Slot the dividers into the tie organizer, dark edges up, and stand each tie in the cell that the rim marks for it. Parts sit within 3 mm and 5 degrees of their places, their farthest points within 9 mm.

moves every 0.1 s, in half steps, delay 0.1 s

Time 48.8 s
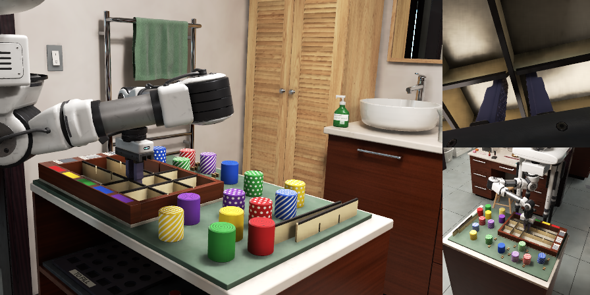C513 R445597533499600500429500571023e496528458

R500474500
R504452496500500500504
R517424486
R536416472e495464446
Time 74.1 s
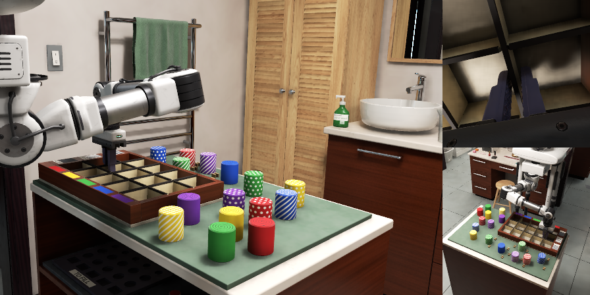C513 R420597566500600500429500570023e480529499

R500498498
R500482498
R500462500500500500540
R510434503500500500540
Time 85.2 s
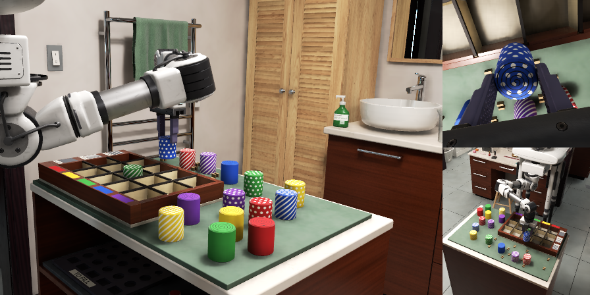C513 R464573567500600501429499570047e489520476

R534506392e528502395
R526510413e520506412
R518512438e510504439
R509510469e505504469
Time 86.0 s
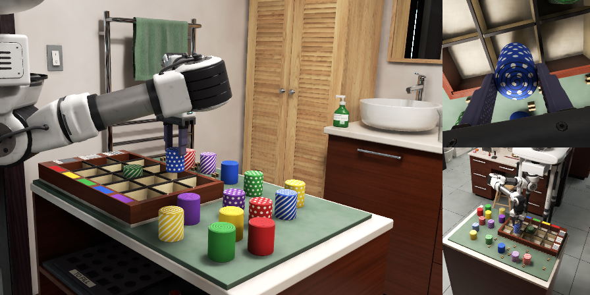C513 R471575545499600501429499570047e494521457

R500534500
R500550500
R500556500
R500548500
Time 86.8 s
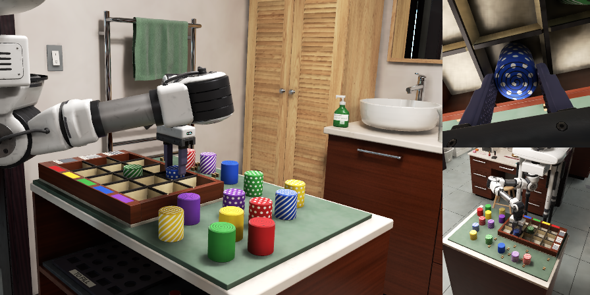C513 R471588545499600501429499570061e496528457

hold
hold
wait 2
R504484504500500500508
R515468511
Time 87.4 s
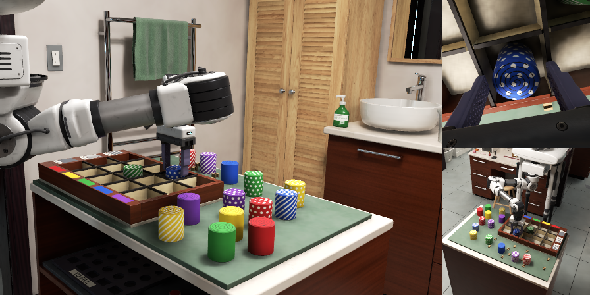C513 R471588545499600501429499570068e496527457

R539462526
R562466542498500500500
R575478553e492496545
R580488559e491500551
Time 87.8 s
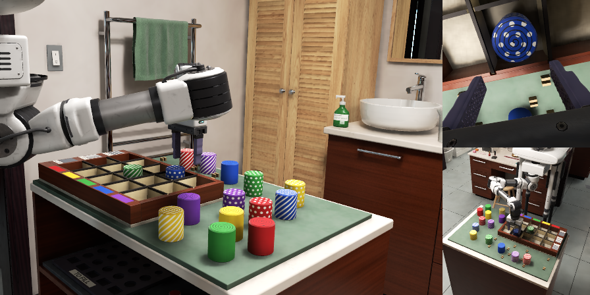C513 R482581553499600501429499570076e494526463

R584496558e491508553
R584500558e488508559
R582504558
R578506555
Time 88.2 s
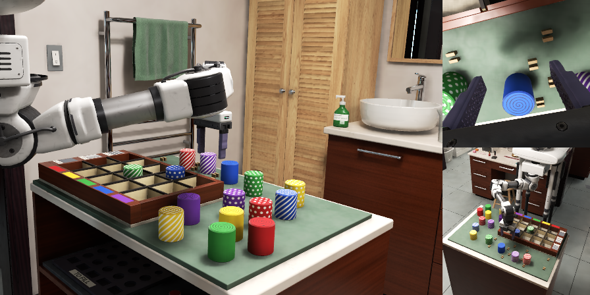C513 R499580566498600501429498570076e492528475

R562510542
R543514530
R522510516
R509504505
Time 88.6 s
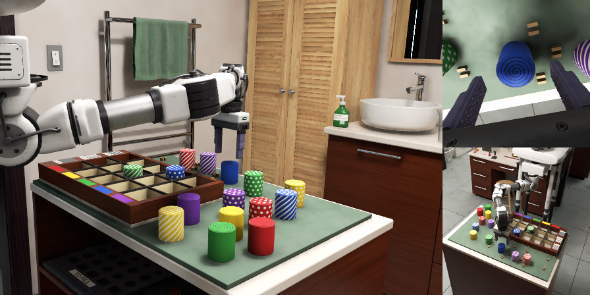C513 R508582572499600501429498570076e489531484

hold
hold
R500518500
R500536500
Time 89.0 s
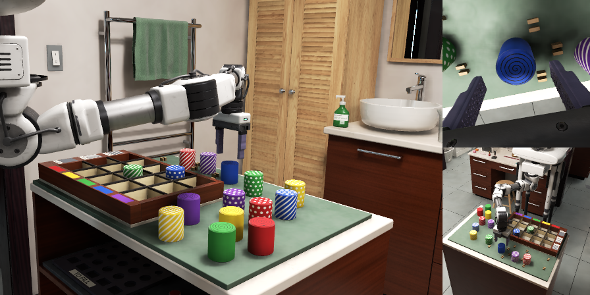C513 R509583573499600501429499570076e489532484

R502544500e504516500
R502536500
R500520500
hold
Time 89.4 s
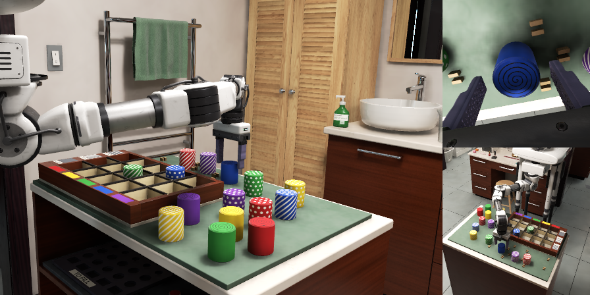C513 R509590572499600501429499570076e490534483

hold
R500500500500500500469
hold
hold
hold
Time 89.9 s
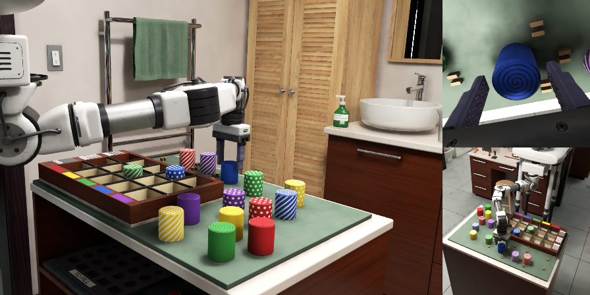C513 R509590572499600501429499570055e490535483

hold
hold
R500496500
R498478500
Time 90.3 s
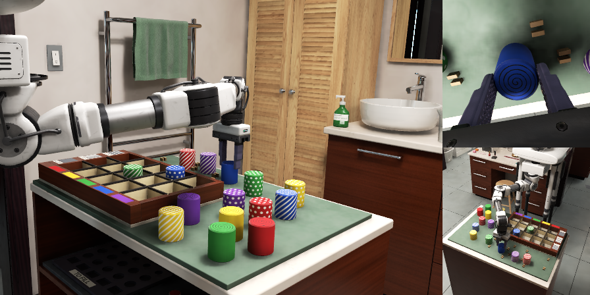C513 R509590572499600501429499570048e490534483

R496456498500500500497
R485430487
R469414475e501450472
R450420457e507448451
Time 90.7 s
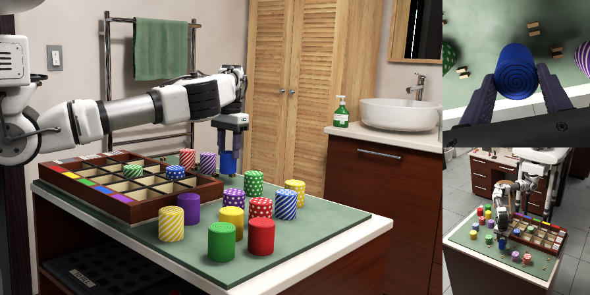C513 R506578570499600501429499570047e490528480

R432438444e510454439
R421464435e513470428
R417480430e511476429
R415492428e509484431
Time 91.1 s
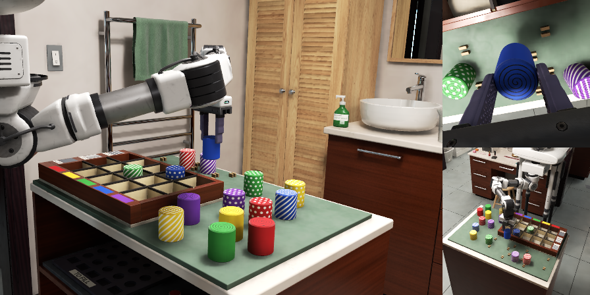C513 R490569557500600501429499570047e492521466

R413498428e506486437
R411502428e504490439
R413500428e503492443
R413500428e499490448
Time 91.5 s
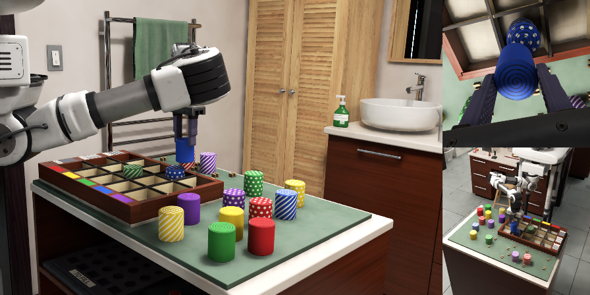C513 R473568542500600501429499570047e493518453

R413500428e497488452
R413502428e496488456
R413504430e496490458
R413512430e495492466
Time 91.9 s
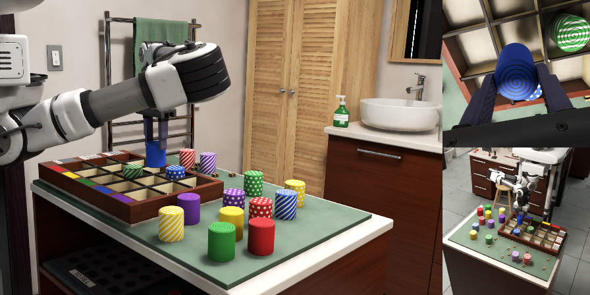C513 R455569527500600500429500570047e493515444

R419520434e495496472
R439528452e498502484
R463532471
R483524488
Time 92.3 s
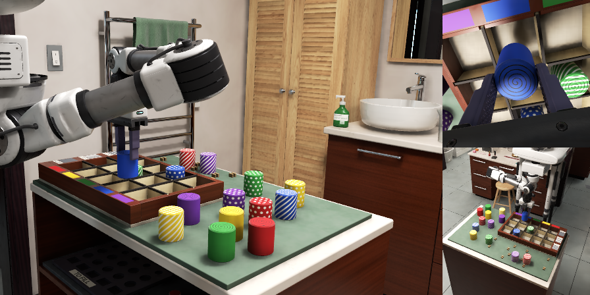C513 R443574516500600500429500570047e492515440

hold
hold
hold
R500516502
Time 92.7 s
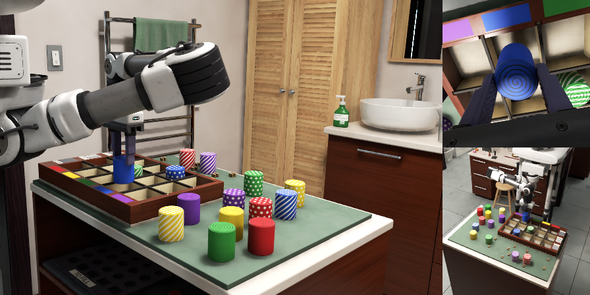C513 R442575515500600500429500570047e492516440

R500534502
R500552500
R500558500
R500548500e505514508
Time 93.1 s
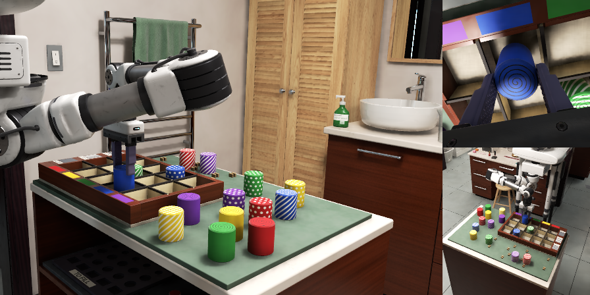C513 R442585515499600500429500570047e494520441

R500530500500500500521
R500514498
hold
hold
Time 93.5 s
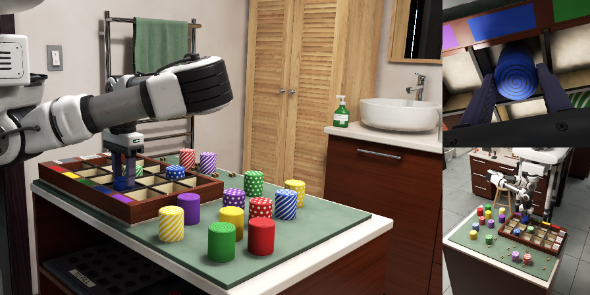C513 R442589515499600500429500570047e494521441

hold
hold
hold
hold
R504480498500500500508
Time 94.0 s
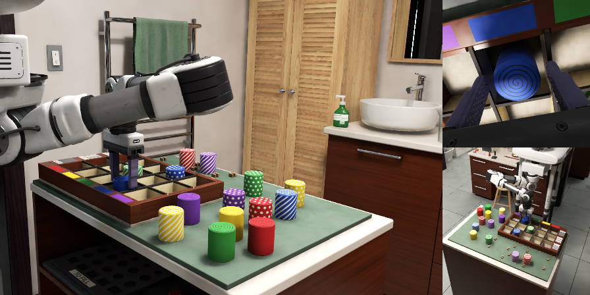C513 R442589515499600500429500570068e494521441

R509462489
R527452465
R544456439
R557468420
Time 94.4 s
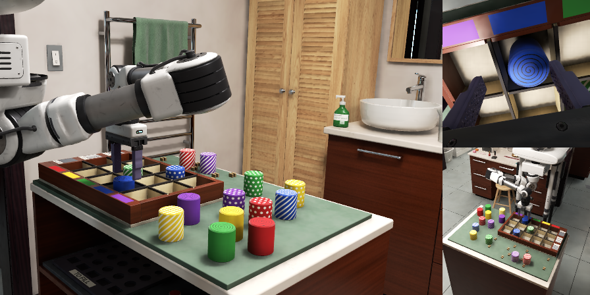C513 R447581509499600500429500570076e492520430

R560482414e466522373
R562492414e456526376
R562496414
R562500412
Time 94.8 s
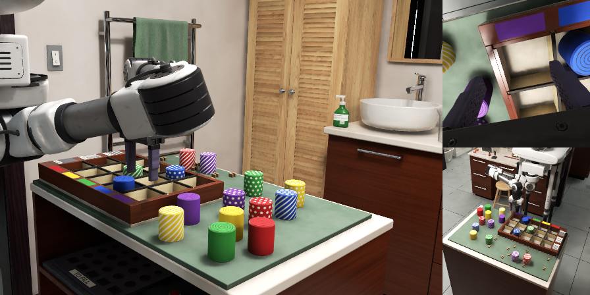C513 R460578491499600500429499570076e484526404

R564502411
R562508414
R558512418e437536426
R546520437e448526445
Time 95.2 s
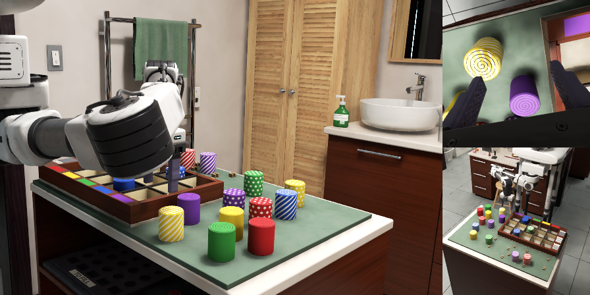C513 R473579474499600501429499570076e471535384

R530524459
R514518483
hold
hold
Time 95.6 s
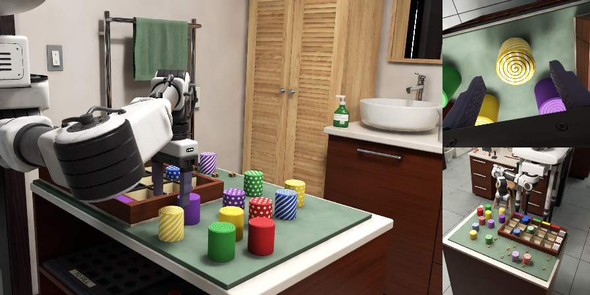C513 R477582469499600500429499570076e466538379

hold
R500518500
R502536500
R500542500
R500536500
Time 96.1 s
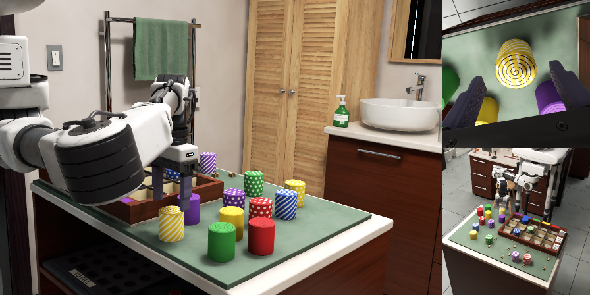C513 R477587469499600500429499570076e466541379

R500522500
hold
hold
R500498500500500500469
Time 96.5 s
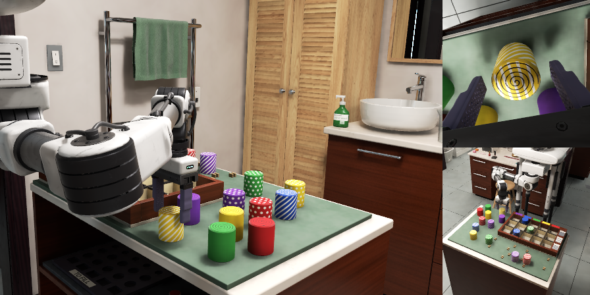C513 R477591469499600500429499570076e466543379

hold
R500500500
hold
hold
hold
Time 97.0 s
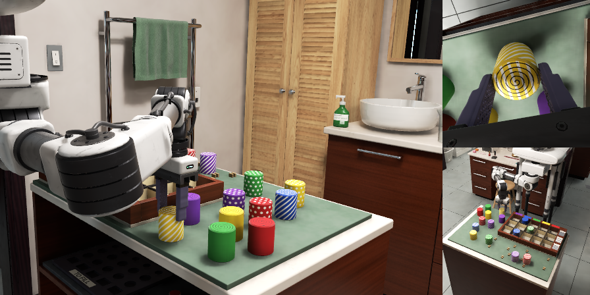C513 R477591469499600500429499570050e466543379

R500496500
R498478500
R496454504500500500496
R490426519e518450522
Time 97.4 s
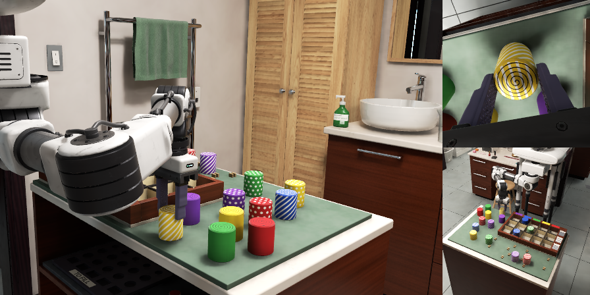C513 R477588469499600500429499570047e467541379

R482412540e534436541
R468422563e548432560
R456444583e558436581
R449466595e562440598
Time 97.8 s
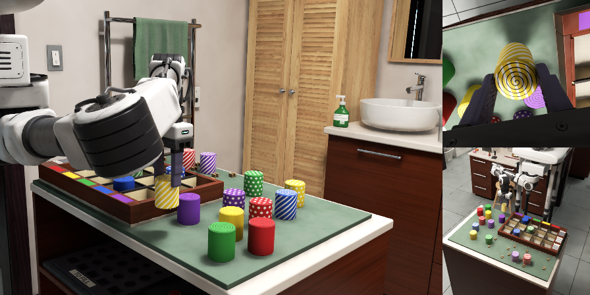C513 R472572478499600500429500570047e476527391

R446482602e559444609
R446494602
R446500602
R446502604
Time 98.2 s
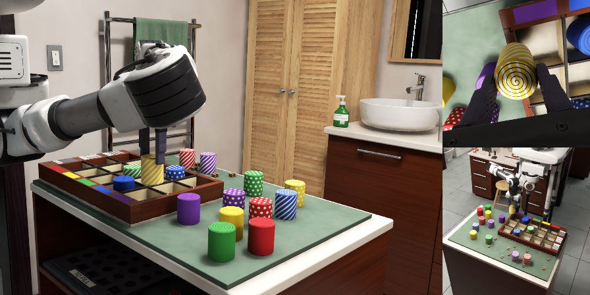C513 R461569498499600499429500570047e487517415

R446500604e533482635
R446500604e529500638
R446502604
R446502604e509508636
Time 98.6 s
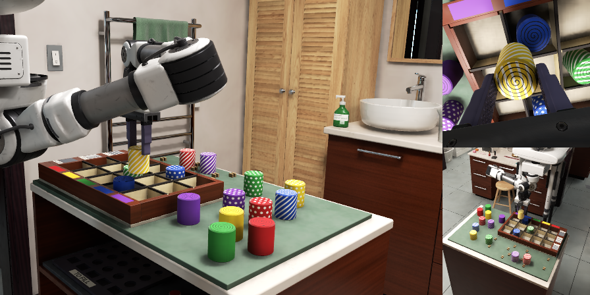C513 R449569519499600499429500570047e492514443

R446500602e501518635
R446502602
R448504602
R448510602
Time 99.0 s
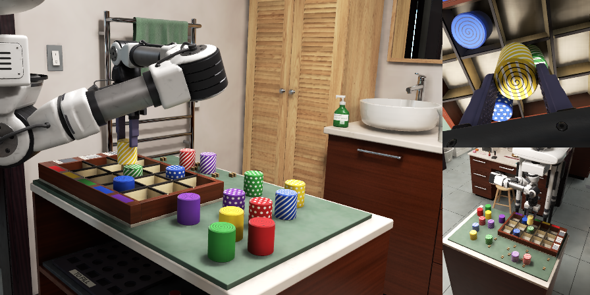C513 R437569540499600499429500570047e490516470

R451518595e464500602
R463530572
R478534544
R492524519
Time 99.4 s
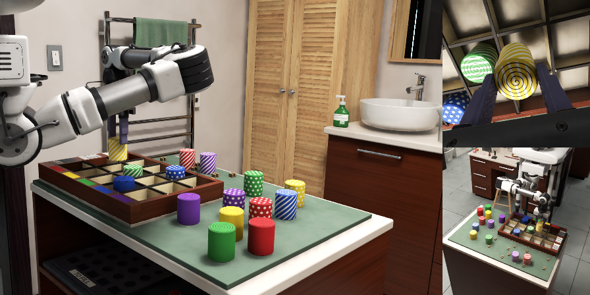C513 R428573557499600499429500570047e484518487

hold
R500500500500500500500
hold
R500502500
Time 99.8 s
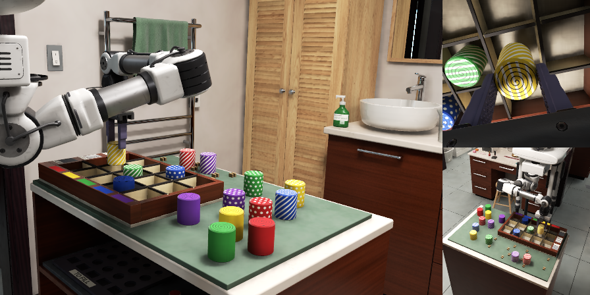C513 R427575559499600500429500570047e484518488

R502516500
R502532500
R502550500
R500558500e505524506
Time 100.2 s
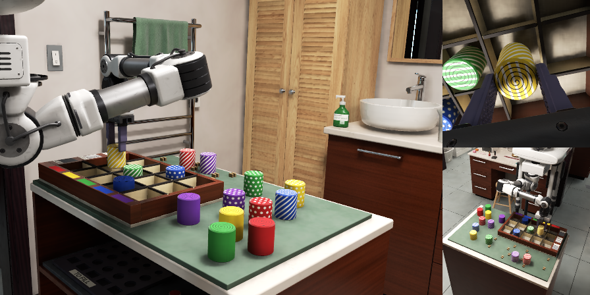C513 R428580559499600499429500570047e485522488

R500548500e502516504
R500532500500500500522
hold
R500504500
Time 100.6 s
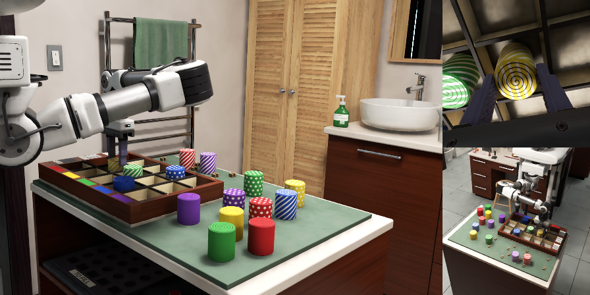C513 R428589559499600499429500570047e485524489

hold
hold
R500500500
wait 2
R507480507500500500508
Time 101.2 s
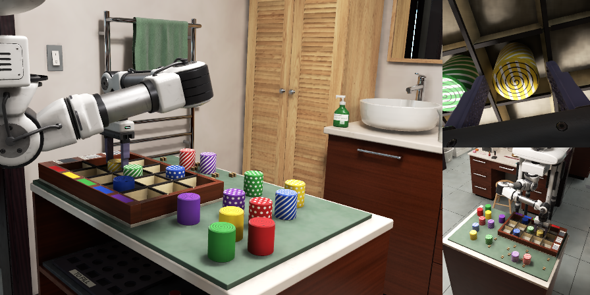C513 R428589559499600499429500570069e485524489

R518462518500502500500
R542458544500504500500
R563468566500506500500e490494517
R576480581500508500500e486500525
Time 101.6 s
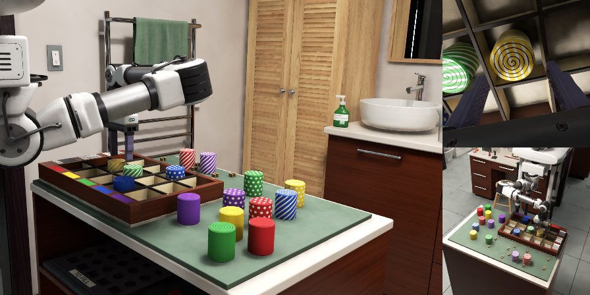C513 R433582565499600499430500572077e484523490

R581490585502510500500e483508534
R583498584500510500500e480514538
R583500584500508498500e472514547
R581500585502508498500e467516553
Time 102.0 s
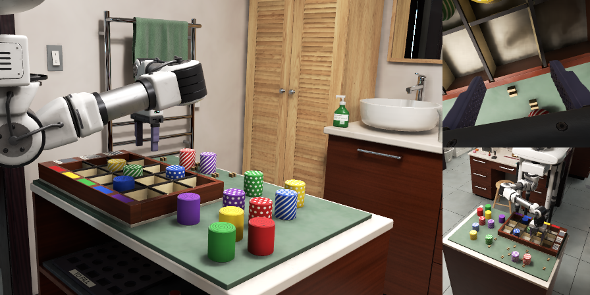C513 R450580583498600499435499576077e479525499

R581500585502508498500e459518558
R583502586502508498500e448520565
R578506583502508498500e435520577
R563512568500508500500
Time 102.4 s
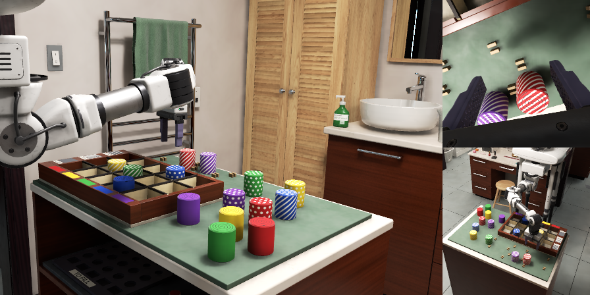C513 R466580601498600500440499580077e469529512

R545514548
R523512526502502498500
R509504509
hold
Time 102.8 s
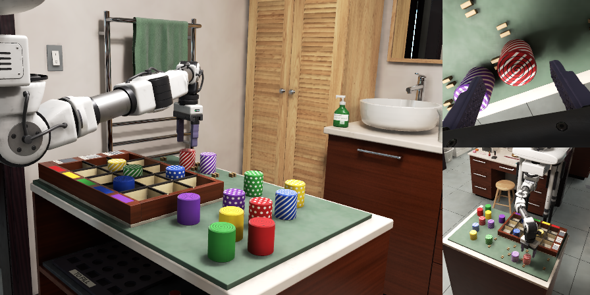C513 R474582609498600501442498581077e460532520

hold
R500518500
R500536500
R500544500
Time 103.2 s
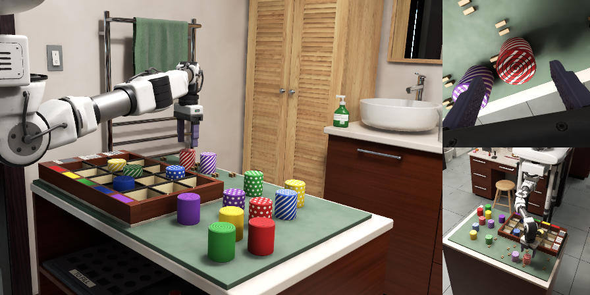C513 R474584609499600501442499581077e461534519

R500536500
R500522500
hold
hold
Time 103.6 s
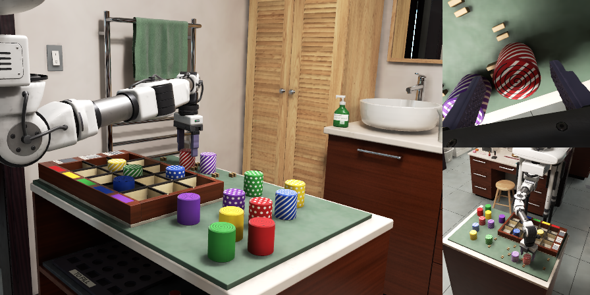C513 R474590609499600501442499581077e462537519

R500498500500500500468
hold
hold
hold
hold
